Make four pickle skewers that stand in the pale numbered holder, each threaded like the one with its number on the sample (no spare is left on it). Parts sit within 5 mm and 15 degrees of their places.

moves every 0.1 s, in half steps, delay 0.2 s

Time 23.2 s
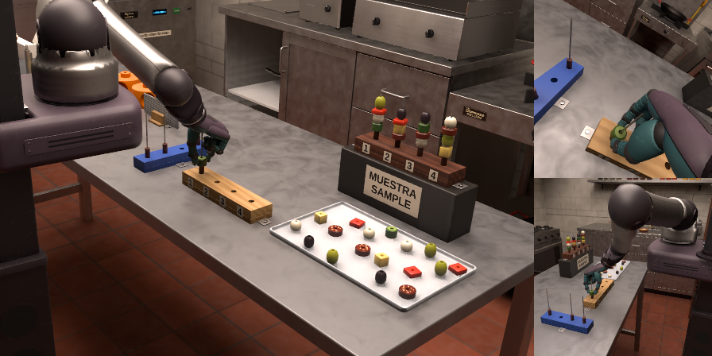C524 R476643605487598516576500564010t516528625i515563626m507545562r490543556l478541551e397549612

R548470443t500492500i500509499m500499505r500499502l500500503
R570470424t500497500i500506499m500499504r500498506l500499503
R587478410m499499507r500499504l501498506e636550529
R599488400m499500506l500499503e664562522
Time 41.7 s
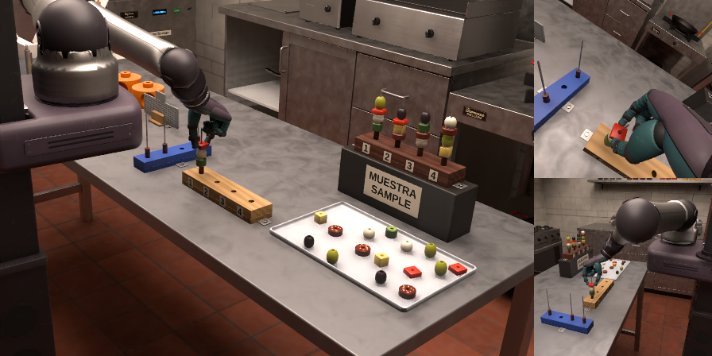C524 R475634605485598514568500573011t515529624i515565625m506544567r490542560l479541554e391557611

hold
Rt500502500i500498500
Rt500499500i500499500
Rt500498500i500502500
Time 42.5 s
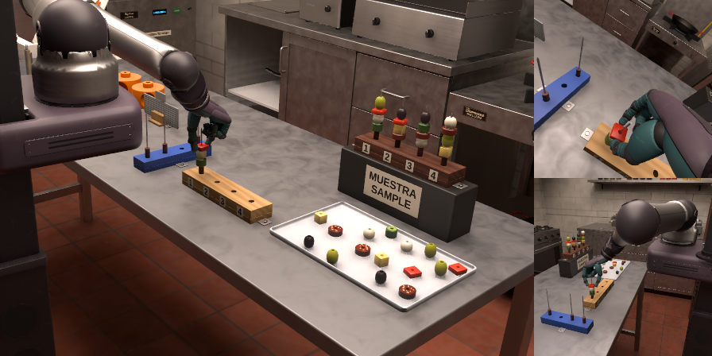C524 R475634605485598514568500573017t515525625i515570626m506544568r490541560l479540555e391557611

Rm500500504r500500502l500500502
R501498498m500500504r500500502
Rr500500502l500500502
R505494494
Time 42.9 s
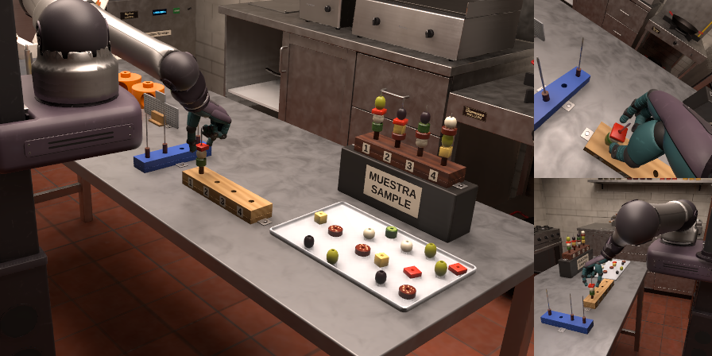C524 R475634605485598514568500573021t515522625i515572626m507543573r490541563l478540557e391557611

R510490487l500500502
R523484473r500499501
R542476456
R561474433t501504499i500496499l501499500
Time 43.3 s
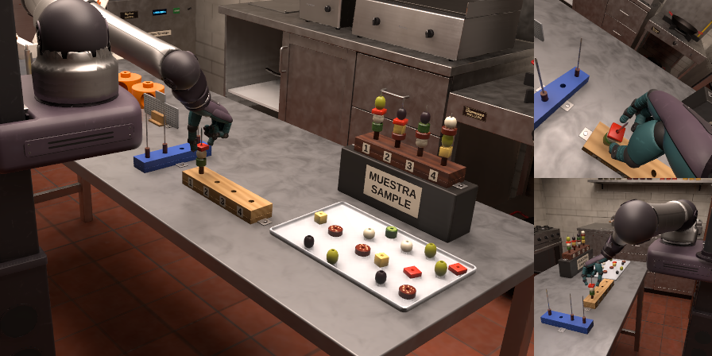C524 R476633604485598514568500573021t515522625i516572626m507543574r490541565l478540559e394557612

R576480411t501508498i501492498m500500498r500500498l501500498e642538536
R585488396500502500500t500503500i500497500m500501500r499500500l500499500e667552528
R589498387t500504499i500496499m500500498r500500499l500500499e692536518
R589504382499504502500t499497501i499503501m500500501r500500502l500500501e710496502
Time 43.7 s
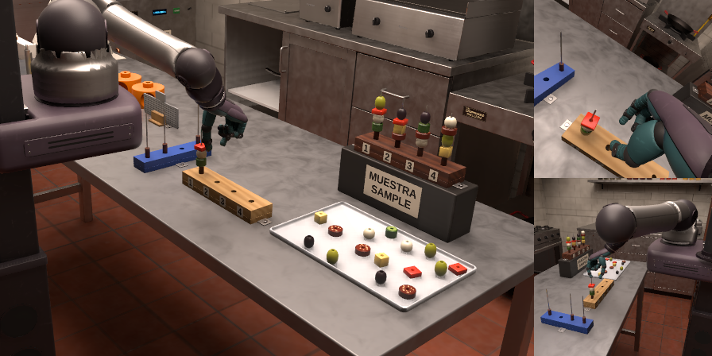C524 R487630592485598514568500573013t516527623i516567625m507543573r490540564l479539558e414562617

R590506381500506500500e722456481
R592506381500506500500l500500501e715454462
R590508381500506500500
R590510381500508500500t500499500
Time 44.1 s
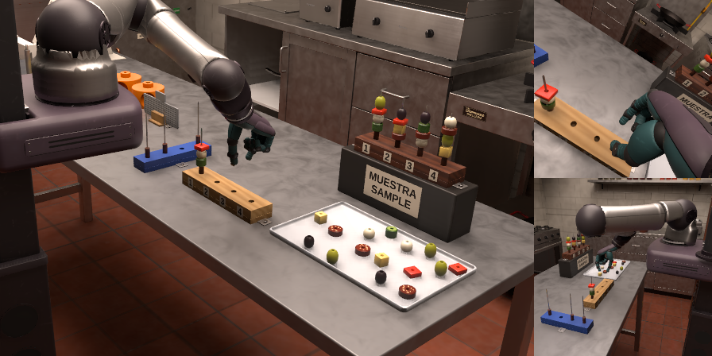C524 R502631574485598515570500571016t515525624i515569625m507543574r490540566l479539559e448560615

R589512382500508500500
R589514382500508500500
R589516382500506500500
R590520381500506500500
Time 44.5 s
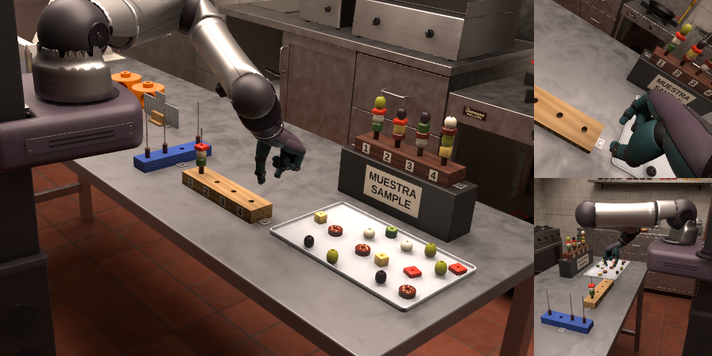C524 R516633555486598515573500568017t515524624i515570626m507543574r490540566l478539559e474561604

R589524382501506498500e623474385
R586530385501506498500
R582532392501506498500e588500389
R572538405
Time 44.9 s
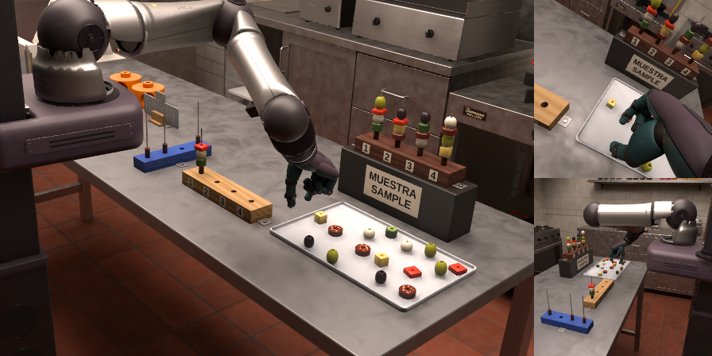C524 R531637537486598516575500566017t515524624i515570626m507543574r490540566l478539559e494560586

R557542423
R540542446498502499500
R524534467
R510524483
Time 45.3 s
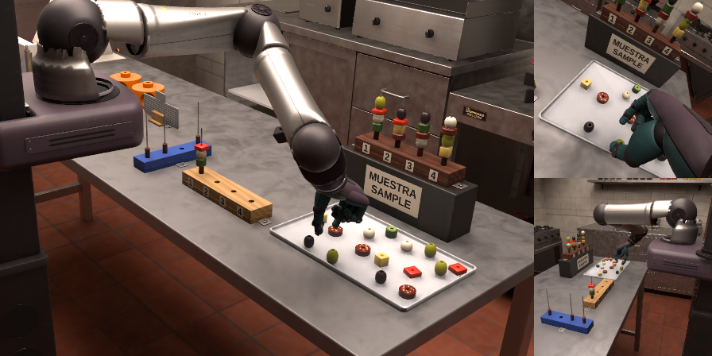C524 R541643524486598516576500565017t515524624i515570626m507543574r490540566l478539559e503564572

R503514493
hold
hold
hold
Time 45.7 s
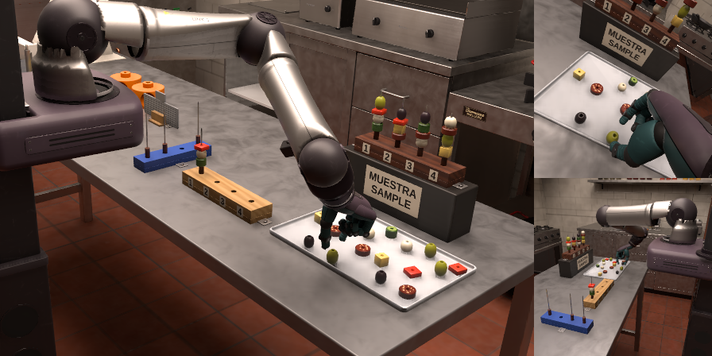C524 R543646522486598516576500564017t515524624i515570626m507543574r490540566l478539559e504566570

hold
hold
hold
R497498501
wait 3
R497508501
R497516501
R498528499
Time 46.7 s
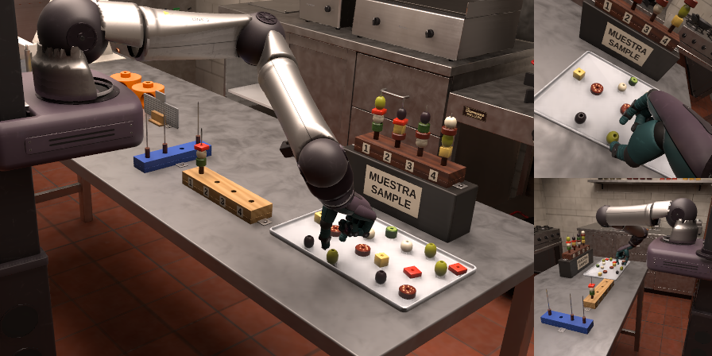C524 R543646522486598516577500564017t515524624i515570626m507543574r490540566l478539559e504566570

R498532499
R496532498
R498528499t500505500i500495500
R498520499
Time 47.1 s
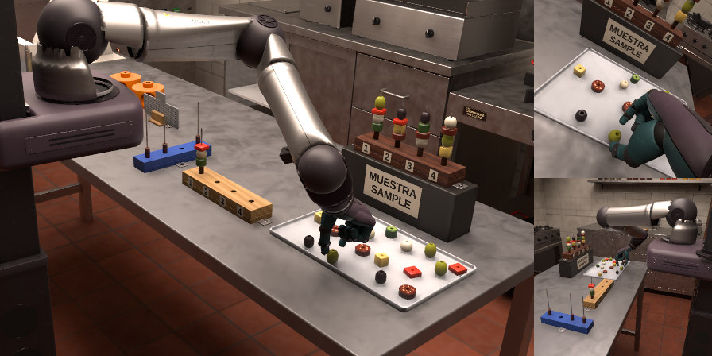C524 R543651522486598516577500564017t515524624i515570626m507543574r490540566l478539559e504568569

R498514499i500494500
Rt500504500i500494500
Rt500504500i500494500
Rt500501500i500498500
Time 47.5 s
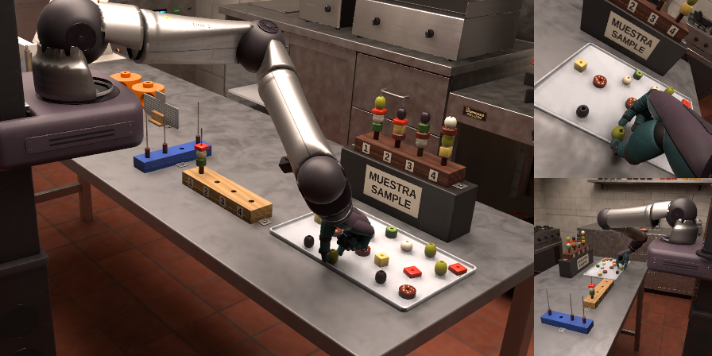C524 R543654522486598516576500564010t515529624i515564626m507543574r490540566l478539559e505569569

Rt500503499i501495498r500500499
Rt501507498i502491497m500500497r500500497l501500497
R498498499t501508498
R498488499t501509498i501492498m500500497r500500497e498500504
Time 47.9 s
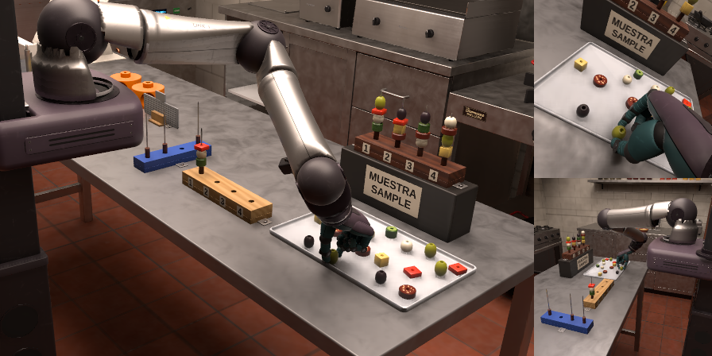C524 R543654522486598516576500564008t515529624i516562625m507543574r490540566l478539559e505570569

R497476501m500500497r500500497l501500498e497496507
R493454506m500500497r500500497l501500498
R487434514m500500497r500500497l500500498
R471422535m500500497r500500497l500500498
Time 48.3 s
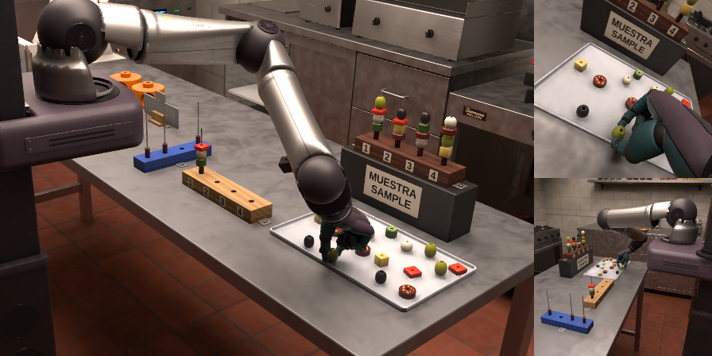C524 R543652522486598516577500564007t515530624i516561626m507544570r490540562l479539556e504569570

R452420557e462450568
R433428579m500500497r500501497l500501498e446450590
R422438594e429452597
R414448601e416454602
